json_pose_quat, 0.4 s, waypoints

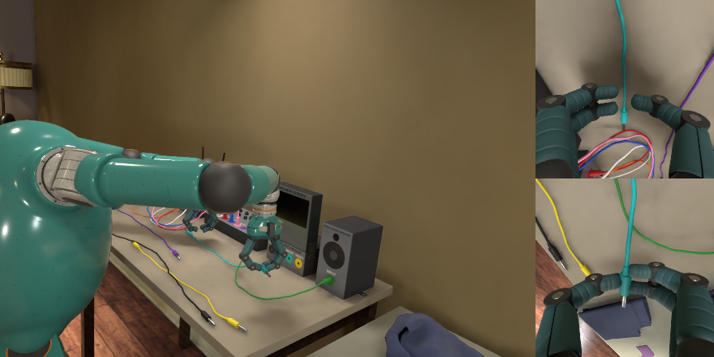R 405 -387 102, -4 -12 -99, 97 -25 0, 6, tips 0 -11 128, 12 11 129, -12 11 130. L 500 65 42, 1 14 -99, -99 14 1, 14, tips 0 16 129, 12 -15 131, -12 -15 131. Base. Camera -238 -1085 554, 66 72 -22, 75 -65 9
{"right": {"position": [0.405, -0.387, 0.102], "rotation": [0.038, 0.788, 0.612, -0.052], "gripper": 0.006, "thumb": [0.000, -0.011, 0.128], "index": [0.012, 0.011, 0.129], "middle": [-0.012, 0.011, 0.130]}, "left": {"position": [0.500, 0.065, 0.042], "rotation": [0.050, -0.654, 0.753, 0.049], "gripper": 0.014, "thumb": [0.000, 0.016, 0.129], "index": [0.012, -0.015, 0.131], "middle": [-0.012, -0.015, 0.131]}, "base": [0.000, 0.000, 0.000]}

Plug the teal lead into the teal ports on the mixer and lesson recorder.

{"right": {"position": [0.391, -0.461, 0.090], "rotation": [0.037, 0.802, 0.594, -0.052], "gripper": 0.000, "thumb": [0.000, 0.004, 0.117], "index": [0.012, -0.001, 0.122], "middle": [-0.012, -0.002, 0.122]}, "left": {"index": [0.012, -0.014, 0.131]}}
